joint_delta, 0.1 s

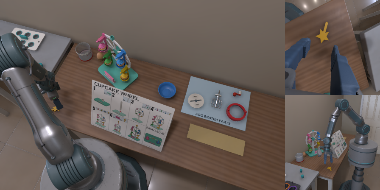R joints -49 44 120 45 11 45, 324 397 69, -1 20 -98, 63 76 15, 62. Torso joints 248. Base. Camera 41 -287 1161, 39 19 -90, 37 -93 -3

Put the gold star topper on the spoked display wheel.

R493502484488547534500 B500500500
